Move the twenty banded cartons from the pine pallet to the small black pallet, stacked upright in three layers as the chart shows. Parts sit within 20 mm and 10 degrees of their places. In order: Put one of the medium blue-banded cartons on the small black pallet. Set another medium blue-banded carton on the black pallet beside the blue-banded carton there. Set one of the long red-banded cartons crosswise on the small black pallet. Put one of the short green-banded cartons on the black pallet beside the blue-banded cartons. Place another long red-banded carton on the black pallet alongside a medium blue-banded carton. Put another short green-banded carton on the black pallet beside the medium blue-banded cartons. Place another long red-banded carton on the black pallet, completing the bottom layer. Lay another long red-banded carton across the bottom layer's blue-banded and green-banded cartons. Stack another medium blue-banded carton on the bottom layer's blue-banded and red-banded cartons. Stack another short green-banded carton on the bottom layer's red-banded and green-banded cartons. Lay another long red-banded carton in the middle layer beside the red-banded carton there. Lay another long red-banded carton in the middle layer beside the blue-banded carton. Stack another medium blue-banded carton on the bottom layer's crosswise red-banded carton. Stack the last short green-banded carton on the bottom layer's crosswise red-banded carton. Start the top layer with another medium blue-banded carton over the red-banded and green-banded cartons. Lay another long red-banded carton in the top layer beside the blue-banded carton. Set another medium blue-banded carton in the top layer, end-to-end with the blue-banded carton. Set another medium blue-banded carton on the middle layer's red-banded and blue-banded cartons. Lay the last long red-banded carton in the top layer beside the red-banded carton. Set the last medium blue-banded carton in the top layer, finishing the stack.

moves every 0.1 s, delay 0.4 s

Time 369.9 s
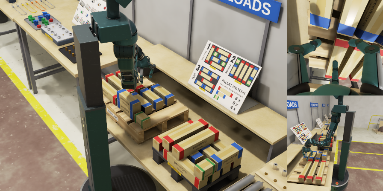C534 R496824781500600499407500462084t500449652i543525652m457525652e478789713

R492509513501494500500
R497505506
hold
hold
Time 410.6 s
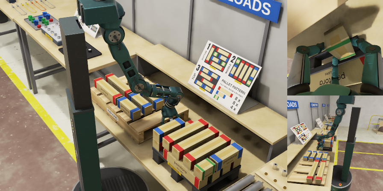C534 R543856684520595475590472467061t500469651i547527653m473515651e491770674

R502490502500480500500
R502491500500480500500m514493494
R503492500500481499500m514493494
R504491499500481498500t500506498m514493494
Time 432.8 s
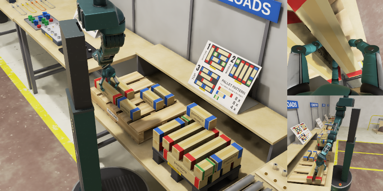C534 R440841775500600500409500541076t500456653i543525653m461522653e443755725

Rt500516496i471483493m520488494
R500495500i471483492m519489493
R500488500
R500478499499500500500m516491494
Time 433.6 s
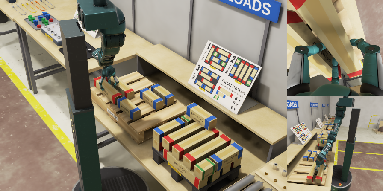C534 R440838775500600500409500541063t500466651i545526653m471517651e443757723

R505480512495496500500
R516482518503492501500
R529484520509490502500
R543489508509490502500
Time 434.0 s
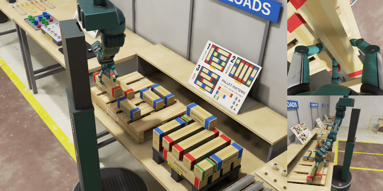C534 R440826775502600491409505540063t500466651i545526653m471517651e443755725

R551492495506492502500
R554495482502494501500
R552495477501496500500
R549495471500497499500
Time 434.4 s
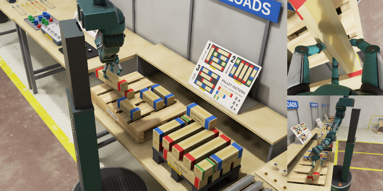C534 R449820783501600496405502530063t500466651i545526653m471517651e446754727

R546493468500498499500
R544491465500498500500
R543490463
R541488462
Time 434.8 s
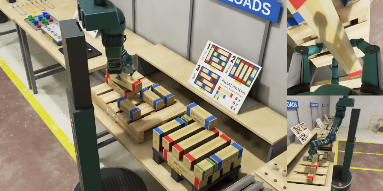C534 R470818775499600500402499522063t500466651i545526653m471517651e457766715

R540487461
R538485461500501499500
R537483460
R536482459499502500500
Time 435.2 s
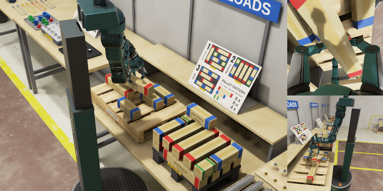C534 R489815760499600500402499520063t500466651i545526653m471517651e465774702

R536482459499502500500
R535481458499502500500
R534480458499502499500
R533479458499502499500
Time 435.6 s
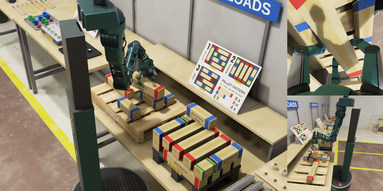C534 R504809744500600501402500520063t500466651i545526653m471517651e469778691

R532479458500502500500
R532479458500503500500
R532479457499503499500
R532481457499503499500
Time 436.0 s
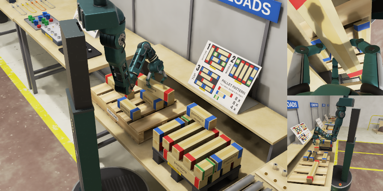C534 R519801726500600500403500523063t500466651i545526653m471517651e473780684

R532483456499503499500
R532486455499503500500
R532488454499503500500
R532492453499504500500
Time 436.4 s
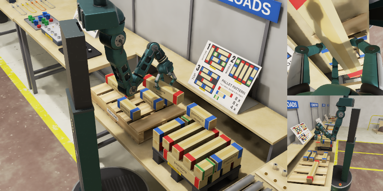C534 R532793708500600500404500527063t500466651i545526653m471517651e477780680

R532495452499504500500
R531496452500503500500
R531497452500503499500
R531498452499504499500
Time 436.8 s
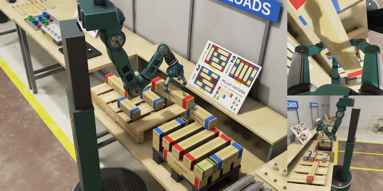C534 R545788689500600500405500531063t500466651i545526653m471517651e485778677

R530500453499504499500
R529501453499503500500
R527502455499503500500
R524504461
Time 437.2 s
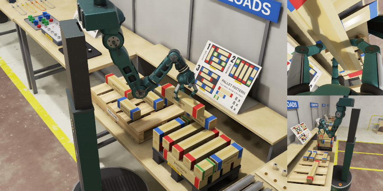C534 R558787669500600500407499536063t500466651i545526653m471517651e494776670

R519506469499502500500
R513506479
R508506488499500500500
R503503495
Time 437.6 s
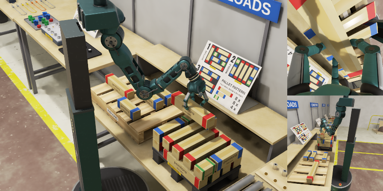C534 R570788650499600500408499540063t500466651i545526653m471517651e502772663

hold
hold
R500504502499500500500
R501511503
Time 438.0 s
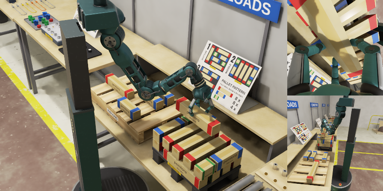C534 R575792641499600499409499541063t500466651i545526653m471517651e505770658

R501521503499500500500
R500527502
R499530501
R500527500
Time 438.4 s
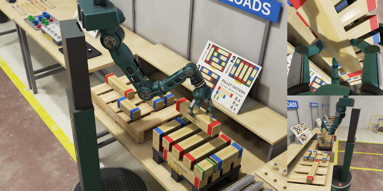C534 R575793642499600499409499541063t500466651i545526653m471517651e505771658

R500521500
R499514500
R499506500
hold
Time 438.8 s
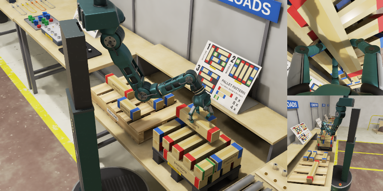C534 R575805642499600498409500541063t500466651i545526653m471517651e500773660

hold
hold
Rt500504499i476486495m508495497
R500497500t500493501i489493499m496503501
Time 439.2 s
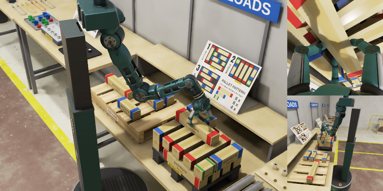C534 R575810642499600498409500541063t500466651i545526653m471517651e498774660

R500496500t500485502i497498500m487508502
R500493500t500484501i498499499m485508501
R499489501t500486500m486508500
R498480505t500494500m493504500
R497474513t500499500i497499500m499501500
R492476528501501500500t500502500
R488484542t500502500i500500501
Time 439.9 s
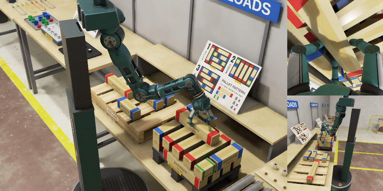C534 R575809642499600498409500541078t500454653i544526653m461522653e498774660

R484492550
R483497552
R483501552501500500500
R484504552
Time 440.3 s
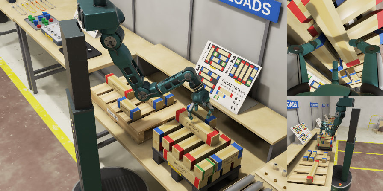C534 R574799648500600498409500541085t500449652i543525652m455526652e500773662

R483506552
R483507552
R483510551
R483512551
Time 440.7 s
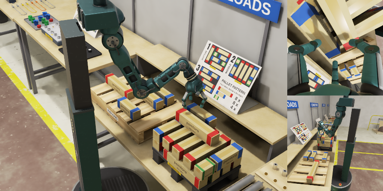C534 R567797669500600499409501541084t500450652i544525653m456525652e496775670

R483514550
R483516549501499500500
R482517549
R482517549
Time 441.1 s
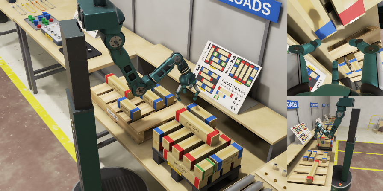C534 R560800690500600499409501541084t500450652i544525653m456525652e491776677

R482517549
R482518548
R482519548
R482519547
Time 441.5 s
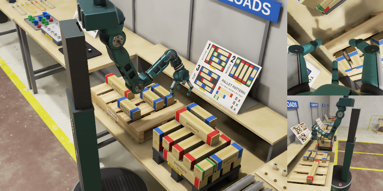C534 R553807711500600499409500541084t500450652i544525653m456525652e488776684

R481519547
R481520547
R482520546
R483521542
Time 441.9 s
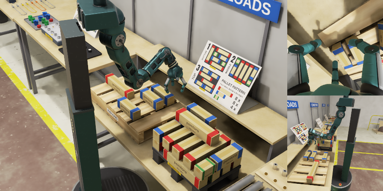C534 R546815731500600499409500541084t500450652i544525653m456525652e486774692

R486520535501499500500
R489518527
R492514517
R495510510
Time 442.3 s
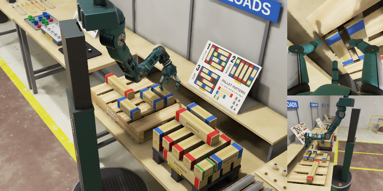C534 R538823751500600499409500541084t500450652i544525653m456525652e486770703

R498506504
hold
R500500500
hold
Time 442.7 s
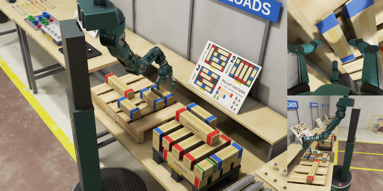C534 R533831763500600500408500540084t500450652i544525653m456525652e487764712

R500500500t500497500i503501499m498501500
R500504500m497501500
R500510500500501500500t500497500
R500515500
R501518500
